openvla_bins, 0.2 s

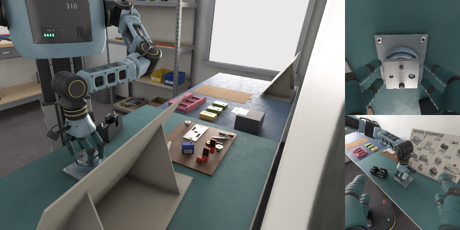R -517 -136 497, 83 37 41, 21 47 -86, 112, tips 19 -66 131, 19 66 131, -19 66 131, -19 -66 131. L -262 117 691, 1 87 49, -84 -26 47, 67, tips 19 41 131, 19 -41 131, -19 -41 131, -19 41 131. Base. Camera 460, 4 -91 -42

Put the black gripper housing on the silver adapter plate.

128 128 128 128 128 128 255 128 128 128 128 128 128 128 128 128 128 128 128 128 116 123 128 128 128 175 128 132 128 128 124 128 128 124 128 128 131 128 128 128 128
